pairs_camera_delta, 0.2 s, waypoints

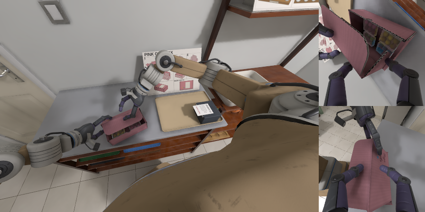R -175 36 514, -63 68 36, -52 -72 45, 38, tips 0 -28 146, 0 27 146. L -265 94 533, 28 -15 95, -49 83 28, 63, tips 0 40 146, 0 -40 147. Base. Head -32 52. Camera 600, 0 -62 -79

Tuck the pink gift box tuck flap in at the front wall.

R: position x=-31 y=+14 z=-11 rotation rx=+0.5 ry=-0.3 rz=+0.3 grip=+1 thumb thumb_x=+0 thumb_y=+0 thumb_z=+0 index index_x=+0 index_y=+1 index_z=+0 | L: position x=+0 y=+0 z=+0 grip=-3 thumb thumb_x=+0 thumb_y=+0 thumb_z=+0 index index_x=+0 index_y=+2 index_z=+0 | head pan=+0.1 tilt=+0.0
